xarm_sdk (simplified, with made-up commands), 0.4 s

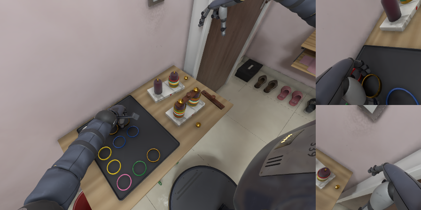R 540 -360 323, 0 0 -100, 100 0 0, 96, tips 15 -12 123, 24 105 124, 6 106 125, -10 40 66, -22 39 60. L 600 141 18, 1 0 -100, -82 57 -1, 64, tips 15 -7 124, 23 -86 126, 6 -86 125, -10 -40 66, -21 -39 60. Base. Camera 209 222 645, 45 -35 -82, -65 -76 -3
right.set_servo_cartesian([540.2, -359.9, 323.4, -180.0, 0.0, 90.0])
right.set_gripper_position(850)
right.move_thumb(15.0, -12.3, 123.0)
right.move_index(23.7, 105.4, 124.3)
right.move_middle(6.1, 106.3, 125.3)
right.move_ring(-10.2, 40.4, 65.9)
right.move_little(-21.6, 39.0, 59.7)
left.set_servo_cartesian([600.1, 140.7, 18.5, -179.6, 0.1, -125.0])
left.set_gripper_position(567)
left.move_thumb(14.8, -7.3, 124.4)
left.move_index(23.4, -86.4, 125.8)
left.move_middle(6.3, -86.4, 125.4)
left.move_ring(-10.1, -40.1, 65.9)
left.move_little(-21.4, -38.8, 59.6)
base.move(0.0, 0.0, 0.0)

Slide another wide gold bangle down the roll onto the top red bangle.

right.set_servo_cartesian([540.1, -359.9, 323.4, -180.1, 0.0, 90.0])
right.move_thumb(14.9, -12.0, 123.1)
right.move_index(23.8, 105.4, 124.3)
right.move_middle(5.4, 106.3, 125.3)
right.move_ring(-10.2, 40.4, 66.2)
right.move_little(-21.1, 39.2, 59.5)
left.set_servo_cartesian([600.2, 140.6, 17.3, -179.5, 0.2, -125.0])
left.set_gripper_position(375)
left.move_thumb(14.7, -19.3, 124.4)
left.move_index(23.4, -75.4, 125.8)
left.move_middle(6.3, -74.4, 125.3)
left.move_ring(-10.1, -40.2, 65.4)
left.move_little(-21.2, -38.8, 59.6)
